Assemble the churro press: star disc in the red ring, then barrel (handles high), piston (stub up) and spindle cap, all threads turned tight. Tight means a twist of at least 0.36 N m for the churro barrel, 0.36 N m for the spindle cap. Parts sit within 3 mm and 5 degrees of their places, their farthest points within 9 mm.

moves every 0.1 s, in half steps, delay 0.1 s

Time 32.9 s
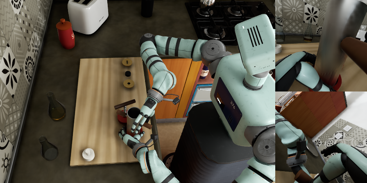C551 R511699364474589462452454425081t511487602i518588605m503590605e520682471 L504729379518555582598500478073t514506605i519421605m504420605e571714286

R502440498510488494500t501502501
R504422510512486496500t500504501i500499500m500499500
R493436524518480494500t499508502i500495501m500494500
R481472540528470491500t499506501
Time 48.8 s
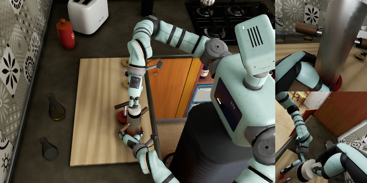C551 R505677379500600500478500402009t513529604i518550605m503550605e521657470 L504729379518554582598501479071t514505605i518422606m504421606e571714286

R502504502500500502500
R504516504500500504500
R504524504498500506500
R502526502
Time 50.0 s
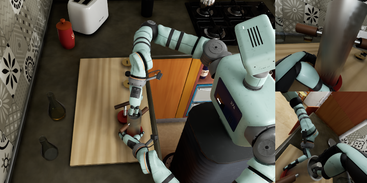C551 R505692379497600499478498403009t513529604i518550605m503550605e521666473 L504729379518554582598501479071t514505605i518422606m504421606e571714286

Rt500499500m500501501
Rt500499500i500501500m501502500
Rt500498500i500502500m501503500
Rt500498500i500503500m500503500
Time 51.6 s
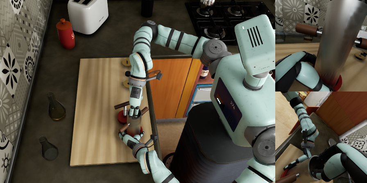C551 R506690379497600499478498403021t512522604i518556606m504557606e521665473 L504729379518554582598501479072t514505605i518422605m504421606e571714286

R468470561485530478500t500487500i500513500m500513500
R458490583477538471500t500484500i500517500m500516500
R454506591475542467500t500483500i500518500m500517500
R454518593475544465500t500482499i500518499m500518499
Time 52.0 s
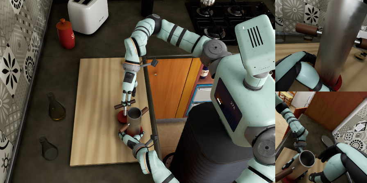C551 R500683391510599486459492409046t513510605i518569606m503569606e527664485 L504729378518554582598501478072t513506605i518422605m504421606e571714286

R456524591475546465500t500485498m500516499
R456532587475546465500i500509499m500510500
R458536585475544467500
R460540583477544467500
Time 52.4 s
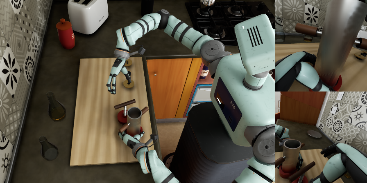C551 R490689410526588460428491431081t513492603i518587605m503588605e539668501 L504729379518554582598501479072t513506605i518422605m504421606e571714286

R466546571477542467500
R489562524485528478500
R513578472494514490500
R525580445498506498500
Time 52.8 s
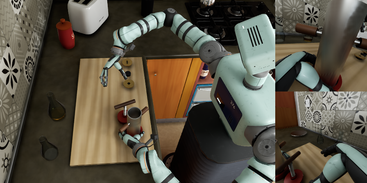C551 R484700423530573438410499456081t513490603i518588605m503590605e548672508 L504729379518554582598501479072t513506605i518422605m504421606e571714286

R530576439500502500500
R527562449
R521542463e484516486
R513520480
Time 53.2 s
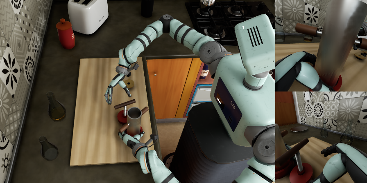C551 R489717411529572437409500458081t513490603i518588605m503590605e545679505 L504729379518554582598500479072t513506605i518422605m504421606e571714286

hold
hold
hold
hold
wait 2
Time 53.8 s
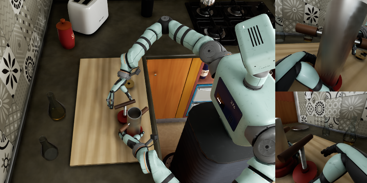C551 R490720409529572437409500458081t513490603i518588605m503590605e544679504 L504729379518554582598500479072t513506605i518422605m504421606e571714286

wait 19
Lm498516498
hold
hold
hold
hold
hold
R506512486
R513528472
R515532466
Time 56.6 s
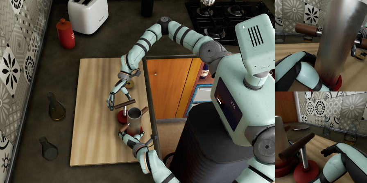C551 R491722407529572437409500458081t513490603i518588605m503590605e543680504 L504729379518554582598501479072t513506605i518422605m503421606e571714286

R515532466
R515530472
R513524476
R508512486
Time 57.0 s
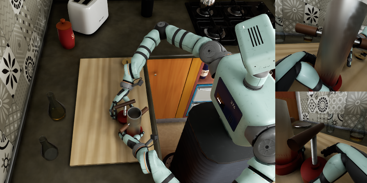C551 R494729400529572437409500458081t513490603i518588605m503590605e540685501 L504729379518554582598501479072t513506605i518422605m503421606e571714286

hold
hold
Rt500508502i500497501m500497500
Rt500514502i500491501m500492500
Rt500516501i500488500m500488500
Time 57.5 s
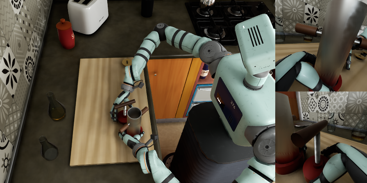C551 R494730399529572437409500458081t513491603i518587605m503589605e540687500 L504729379518554582598501479072t513506605i518422605m503421606e571714286

Rt500512500m500488500
Rt500497500i500505499m500488500
Rt500506501i500502501m500499500
Rt501520500i500493502m500497500
